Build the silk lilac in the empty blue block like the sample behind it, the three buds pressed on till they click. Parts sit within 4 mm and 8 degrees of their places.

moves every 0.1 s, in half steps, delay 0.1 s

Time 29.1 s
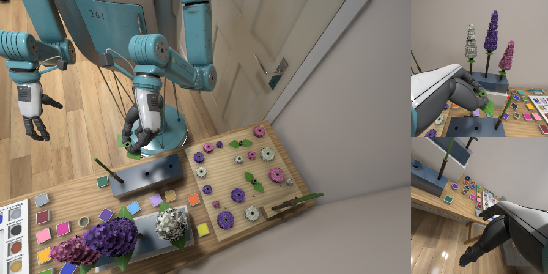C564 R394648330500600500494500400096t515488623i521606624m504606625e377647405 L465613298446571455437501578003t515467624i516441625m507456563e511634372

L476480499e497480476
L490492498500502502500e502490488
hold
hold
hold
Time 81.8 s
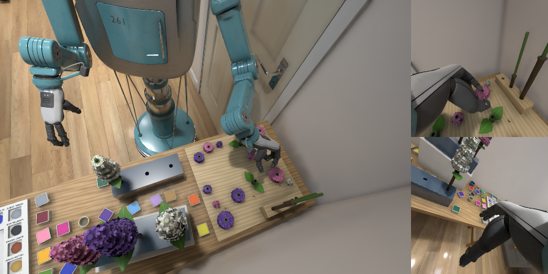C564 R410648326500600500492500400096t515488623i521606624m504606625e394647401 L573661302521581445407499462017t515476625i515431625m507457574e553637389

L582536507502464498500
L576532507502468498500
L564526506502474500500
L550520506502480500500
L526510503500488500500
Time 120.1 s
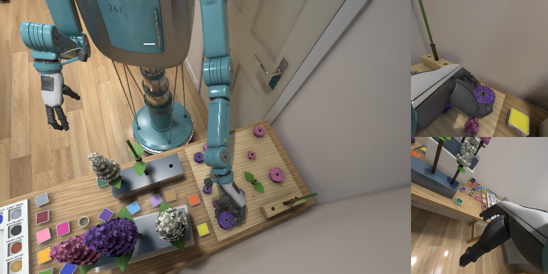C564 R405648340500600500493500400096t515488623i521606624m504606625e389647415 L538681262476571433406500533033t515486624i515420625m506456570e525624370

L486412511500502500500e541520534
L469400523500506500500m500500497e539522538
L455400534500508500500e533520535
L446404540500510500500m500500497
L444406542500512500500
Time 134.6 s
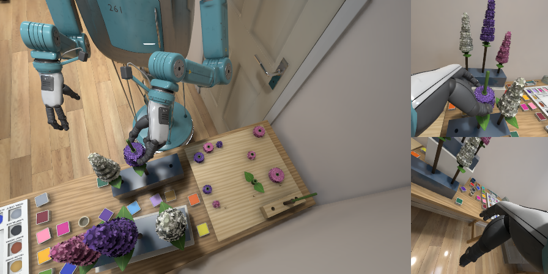C564 R405648340500600500493500400096t515488623i521606624m504606625e389647415 L470622298439571464449500586031t515485624i515423626m506455563e525633380

Lt500503500i500495500m500501506
Li500497500m500502507
Lm500501507
L512498506m500500506
L531494519t500499500
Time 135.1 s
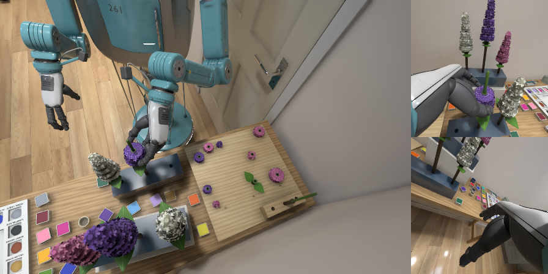C564 R405648340500600500493500400096t515488623i521606624m504606625e389647415 L470622298439571464449500586036t515488624i515419626m506457571e525633380

L555504532500498500500t500497500i500502500
L572524543500494500500t501493499i501506499m500500499
L576548547502490498500t500498500i500502500m500500501
L570570545502484498500t500494499i500506499m500500499e553524584
L564584543502478498500t500502500i500499500m500500501e541524590
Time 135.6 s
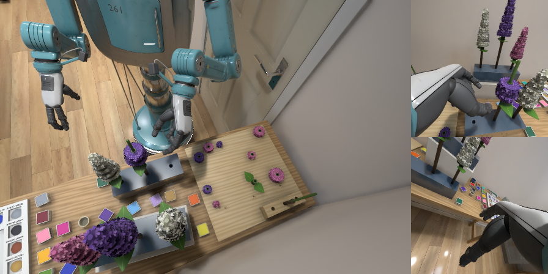C564 R405648340500600500493500400096t515488623i521606624m504606625e389647415 L486628307442571461444500583030t515484624i515422625m506457573e536637391

L562588542502474498500
L562588542504470496500
L562588540504466496500
L560586540504462496500
L558584540504460496500e481514571
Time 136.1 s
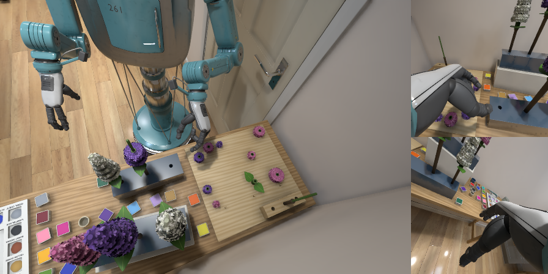C564 R405648340500600500493500400096t515488623i521606624m504606625e389647415 L503652318455574449425499566031t515485624i515422625m506457574e542643415

L553578538504460496500e476512561
L549572534504462496500e470510549
L539558528504466498500e469510537
L529544521502474498500e475508523
L518526513502484498500
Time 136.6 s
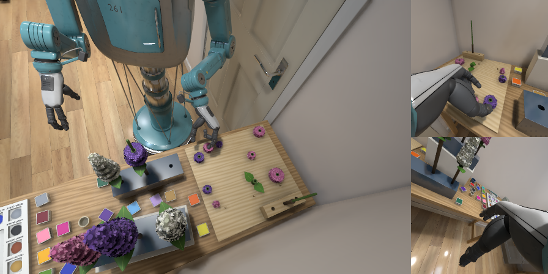C564 R405648340500600500493500400096t515488623i521606624m504606625e389647415 L516670327475576440407499538031t515485624i515422625m506457574e535646430

hold
hold
hold
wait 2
L498502496
L495512484
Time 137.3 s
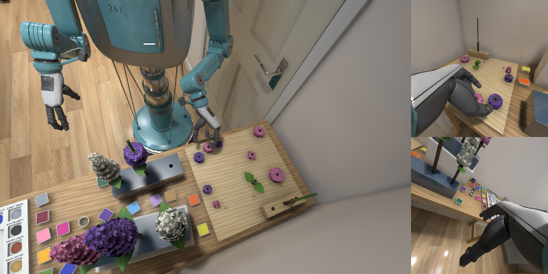C564 R405648340500600500493500400096t515488623i521606624m504606625e389647415 L517672328479577440406500533031t515485624i515422625m506457574e533647432

L491524472
L487538463
L487542461
L491538472
L495530486t500497500i500503500
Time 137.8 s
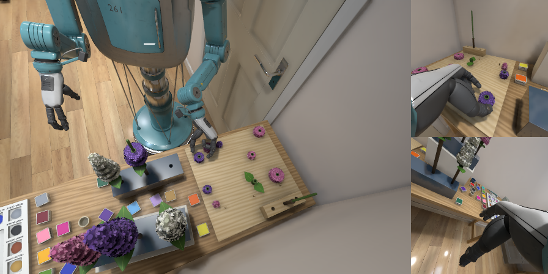C564 R405648340500600500493500400096t515488623i521606624m504606625e389647415 L515680320479577440406500533031t515485624i515422625m506457574e529648426

L498518496t500495500i500505500
L500508498
Lt500496500i500505500
L500502500t500496500i500504500
Li500504500
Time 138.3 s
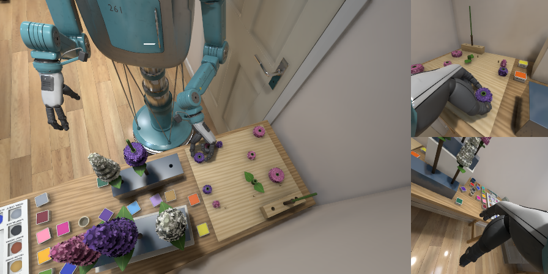C564 R405648340500600500493500400096t515488623i521606624m504606625e389647415 L514683318479577439406500533023t516480624i515427625m506457574e528648424

Lt500501500i499500500
L500500500t499497499i500504499
Lt500492499i501508498m500500497
Lt500489498i501511498
L500488500i501510498m500500497e506498496
L500468500t501489498i501511498m500500497e508496494
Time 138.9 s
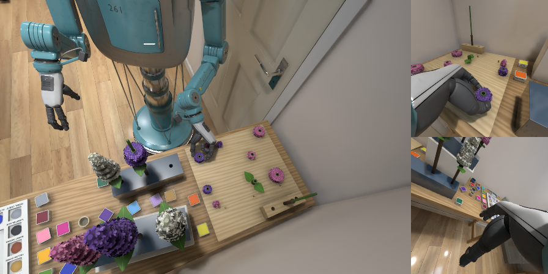C564 R405648340500600500493500400096t515488623i521606624m504606625e389647415 L514683318479577440406500533021t515479624i515430625m506456571e528648424

L496440498m500500497e506496490
L488416494500504500500m500500497e503498480
L477402485500510500500m500500497e501498466
L467400479500516500500e498496454
L459402474500520500500m500500497e498492444
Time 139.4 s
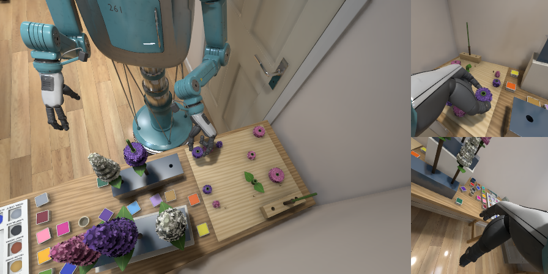C564 R405648340500600500493500400096t515488623i521606624m504606625e389647415 L510661316475577441408500539020t515479624i515430625m506456567e529647417

L455402474500526500500e498490436
L457402472500530500500e501484432
L457402472500534500500m500499498e503480428
L459404472500536500500e505472424
L461408474500536500500e505468424
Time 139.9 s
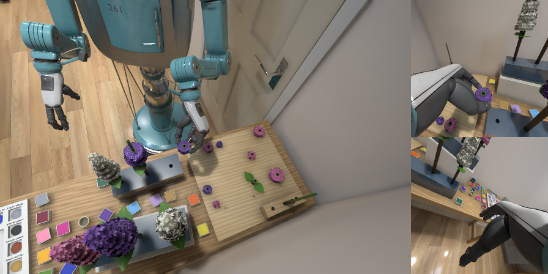C564 R405648340500600500493500400096t515488623i521606624m504606625e389647415 L498636309460577450422500563021t515479624i515430625m506456563e529643399

L463412475500538500500
L463418477500538500500
L465422477500538500500
L469426477500538502500
L471430479500538502500
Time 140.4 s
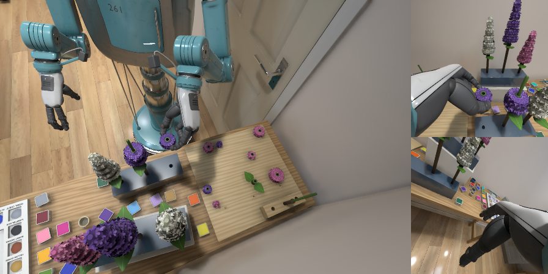C564 R405648340500600500493500400096t515488623i521606624m504606625e389647415 L488615303446577467448500585021t515479624i515430625m506455563e529632381

L471434481500538500500
L473440481500536500500
L477448483500532502500
L482460487500526502500
L486470489500520500500
